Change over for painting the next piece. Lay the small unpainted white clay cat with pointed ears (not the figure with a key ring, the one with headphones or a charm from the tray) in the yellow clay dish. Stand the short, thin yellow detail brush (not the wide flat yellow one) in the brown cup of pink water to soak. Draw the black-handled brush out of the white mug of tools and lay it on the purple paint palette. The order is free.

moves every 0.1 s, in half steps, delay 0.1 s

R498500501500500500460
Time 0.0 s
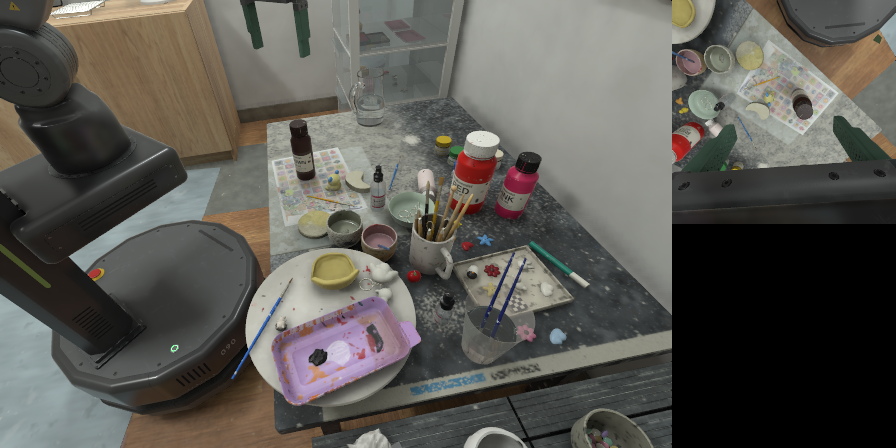C545 R470549419500600500419500559110e398434407

R500510500500506500460
R503526497500514500460
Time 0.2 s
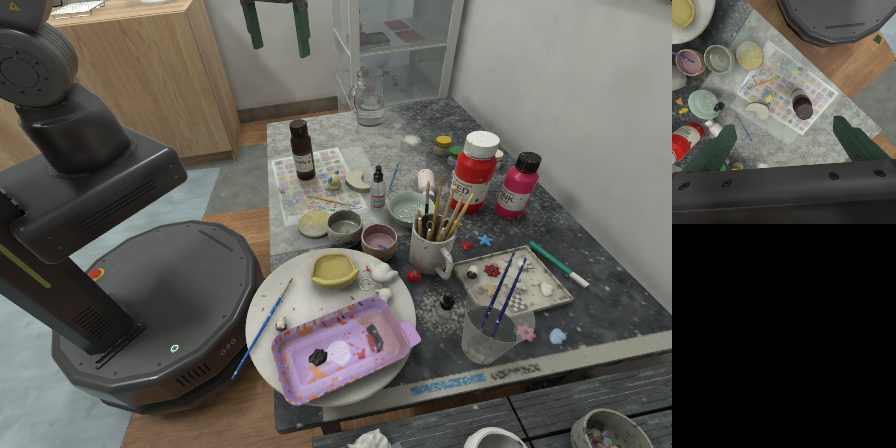C545 R470550419500600500420500560104e398434407

R509552493500528500460
R512578490500542500460
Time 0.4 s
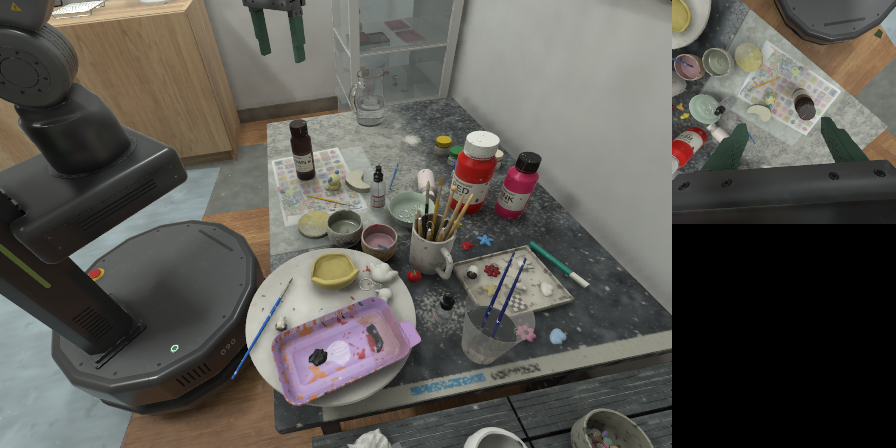C545 R471555418500600500426500567069e402436408

R515596487500550500460
R517602487499554498469
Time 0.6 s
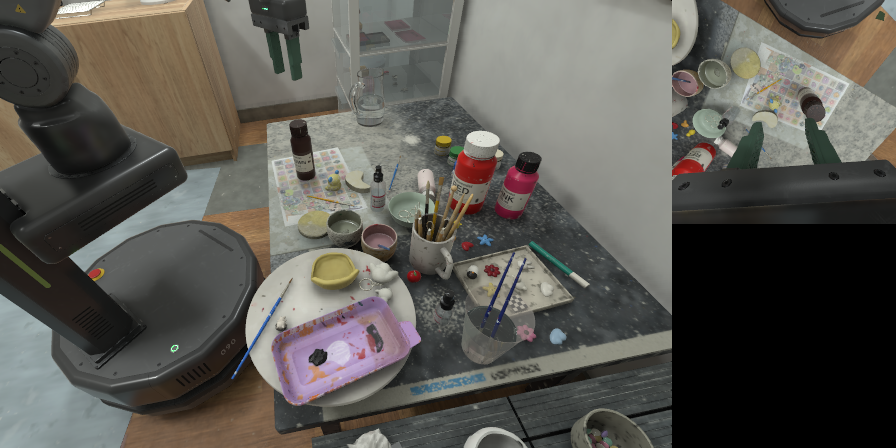C545 R473565417500600500440500580029e410439411

R517602487499554498500
R515600487500554500500
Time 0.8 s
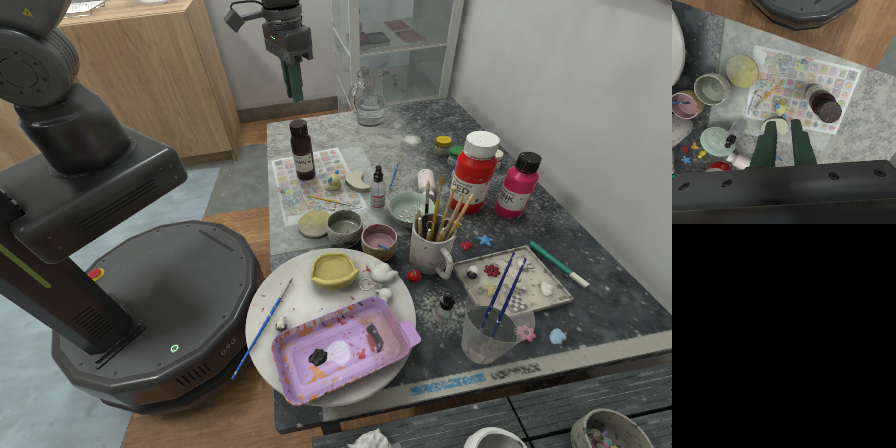C545 R475576416500600500457500590016e420444413

R515602487500554500500
R518602489499554498500
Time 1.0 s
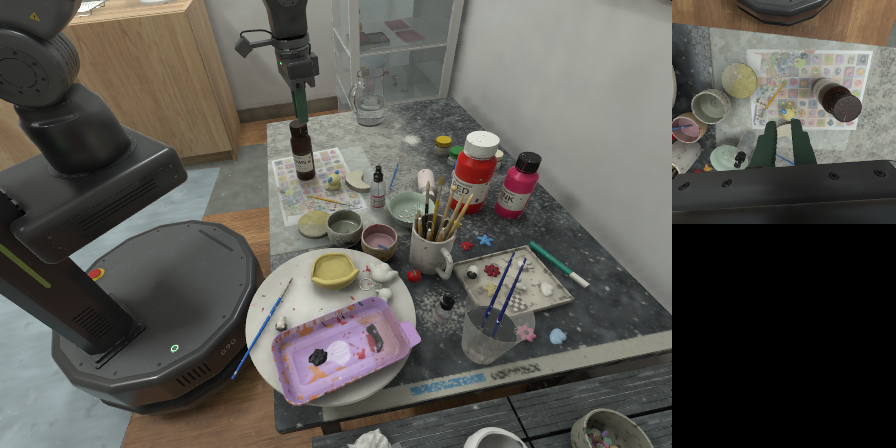C545 R477587414499600500476500597016e429450415

R518600489499554498500
R515600487500554500500
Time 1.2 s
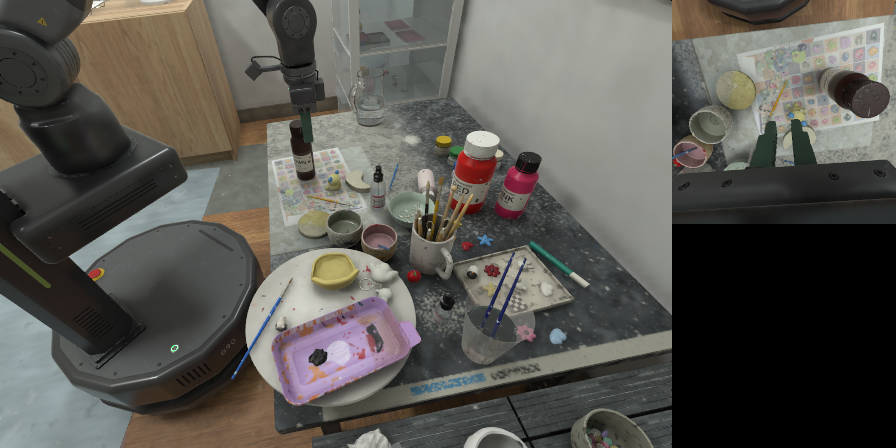C545 R479598413500600500496500600016e438457417

R515598487500554500500
R516594489499552498500
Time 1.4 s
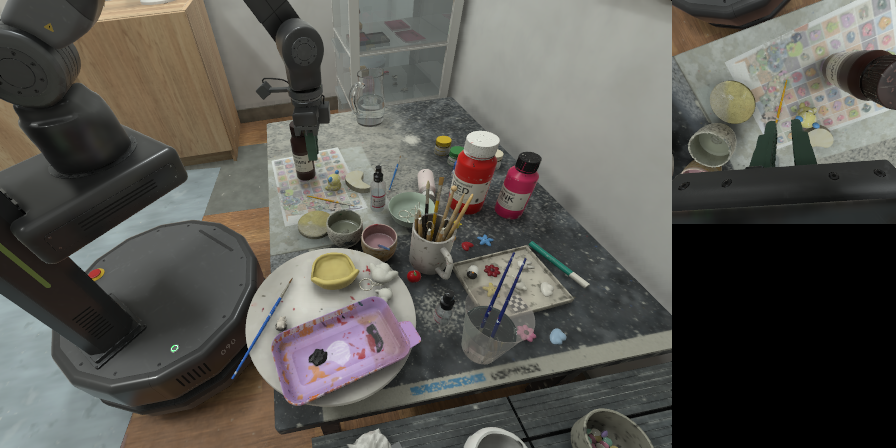C545 R481609412499600500516500599016e446465418

R512576490499540498500
R509550493501526498500
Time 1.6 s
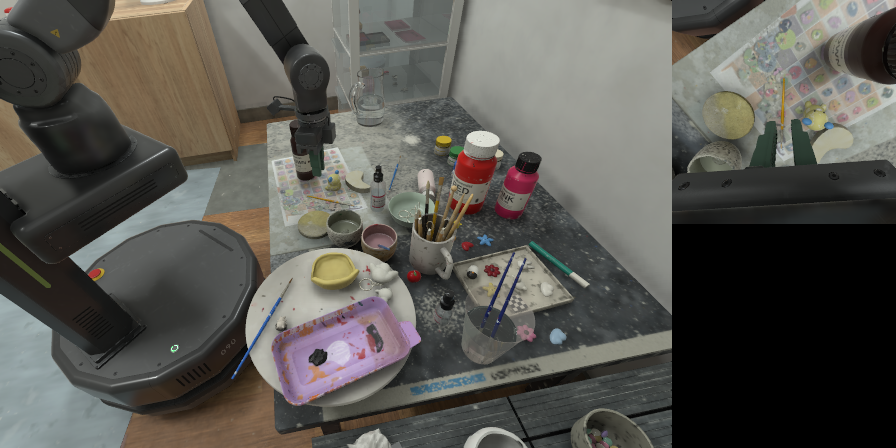C545 R482618411499600500532501595016e452473419

R503524495501516498500
R499508498
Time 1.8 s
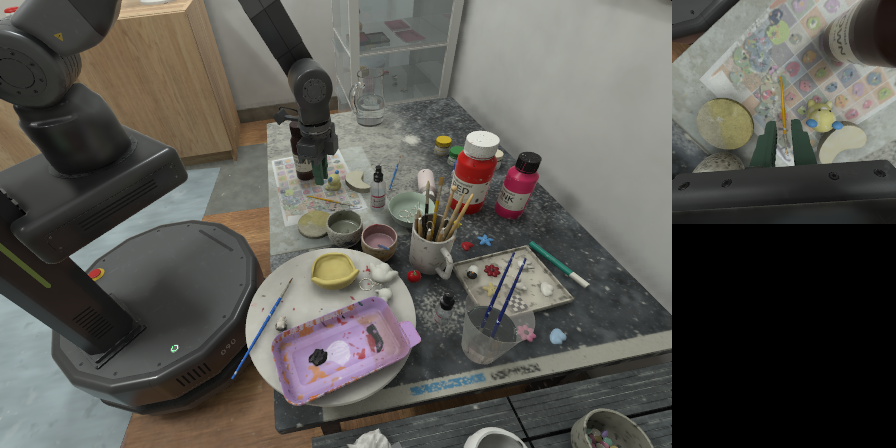C545 R483622410500600500538500592016e454475419

R500500500500500500500
hold
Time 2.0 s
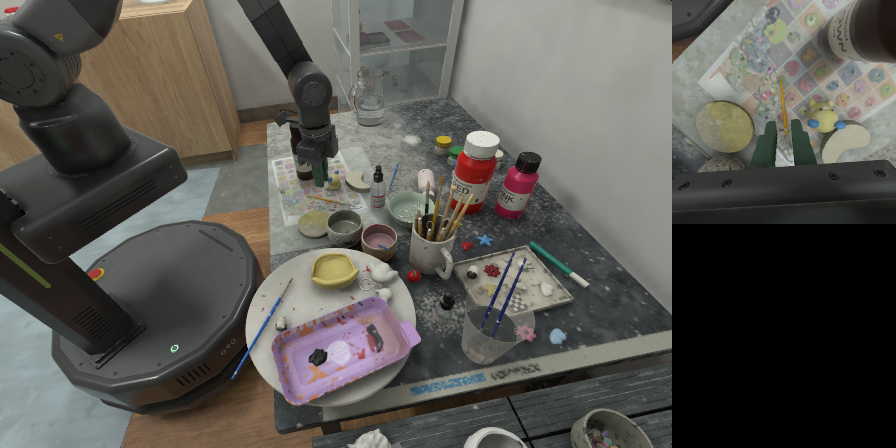C545 R483622410500600500539500592016e455476419

hold
R498502501
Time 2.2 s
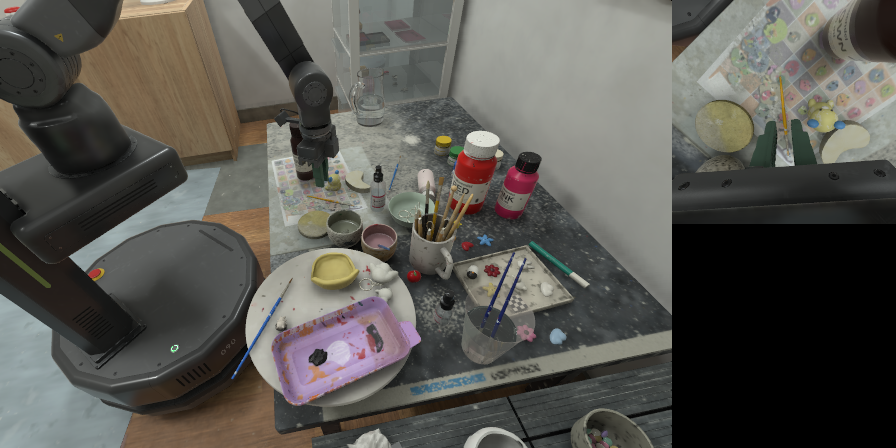C545 R483622410500600500538500592016e455476419

R498510501
R500524500
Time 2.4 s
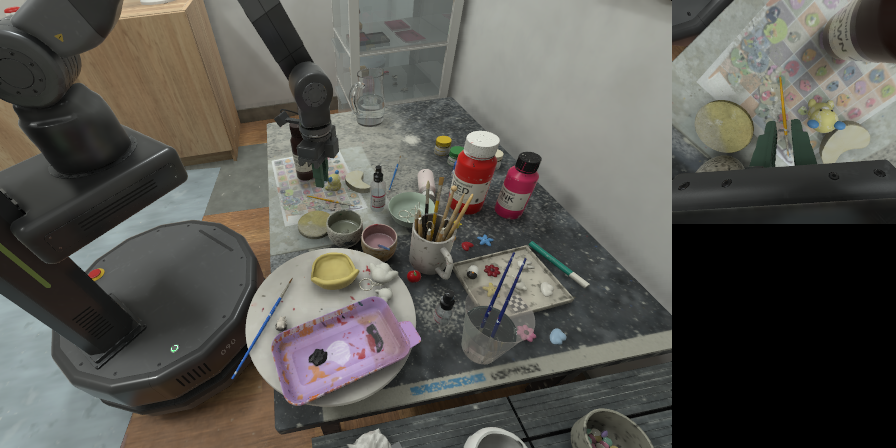C545 R483623410500600500538500592016e455477419

R502540499
R500546500
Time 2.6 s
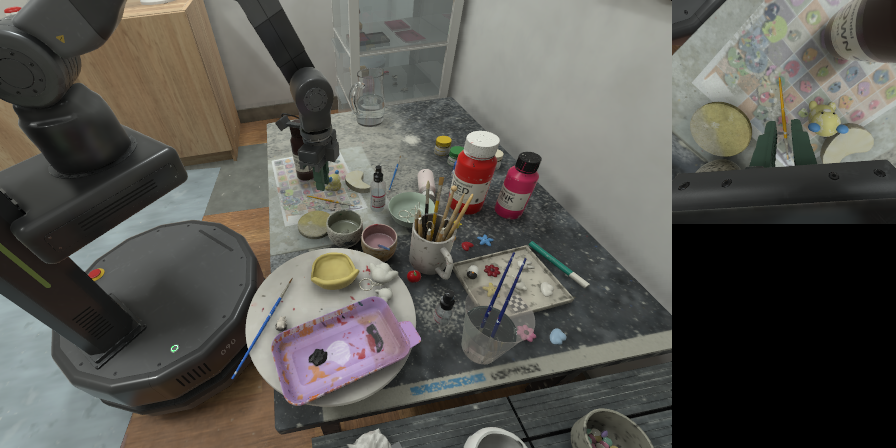C545 R484627410500600500538500592016e457480420

R500542500
R500532500
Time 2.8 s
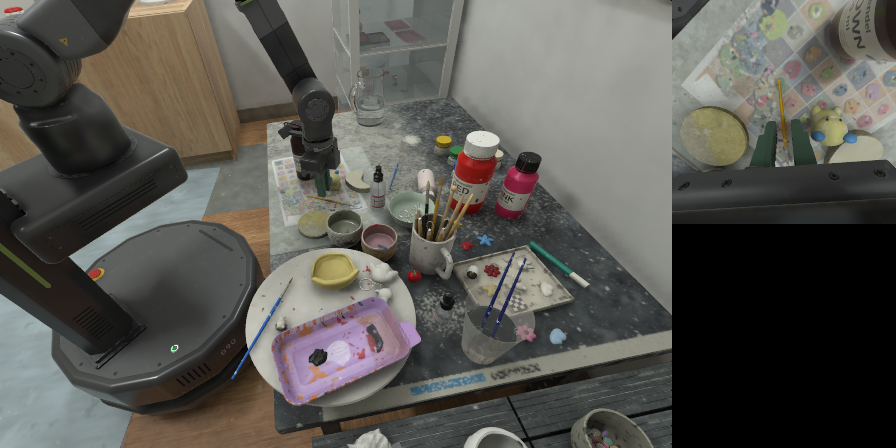C545 R484632410500600500538500592016e460485421

R499524498
R498516499
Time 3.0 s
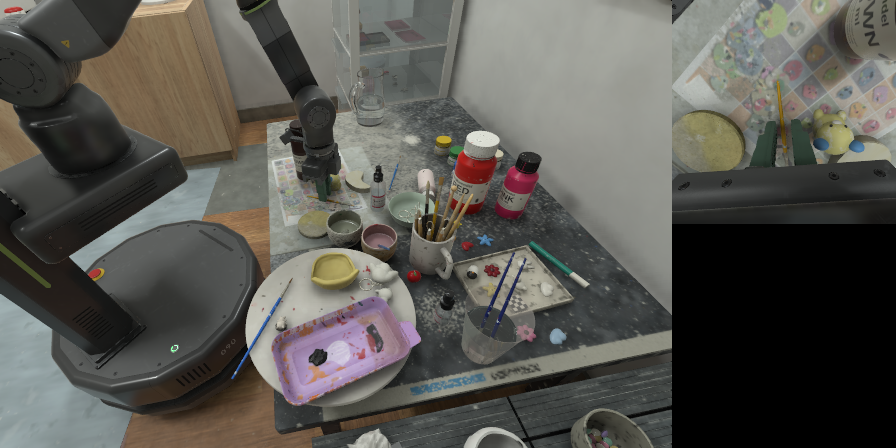C545 R484635410500600500538500592016e461487421

R498508501
R498504501
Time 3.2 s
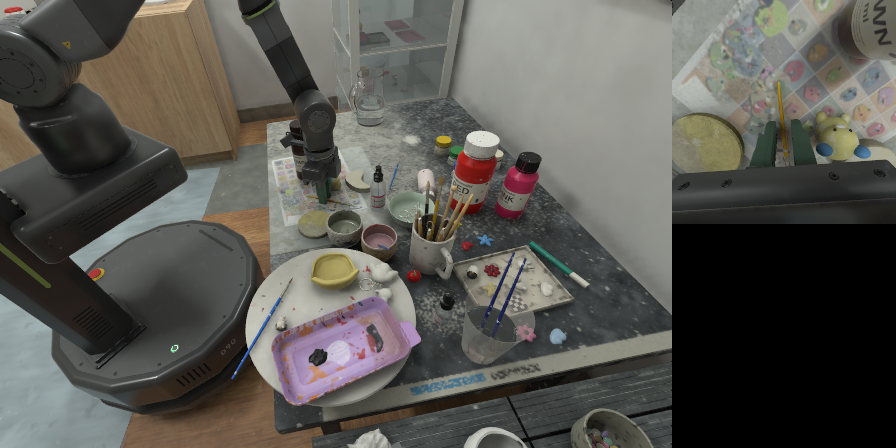C545 R484636410500600500538500592016e462488421

hold
hold
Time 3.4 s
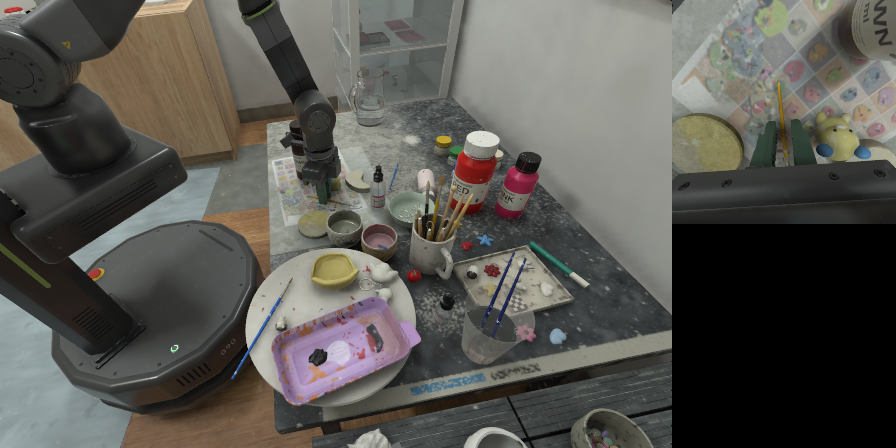C545 R484636410500600500538500592016e462488421

hold
hold
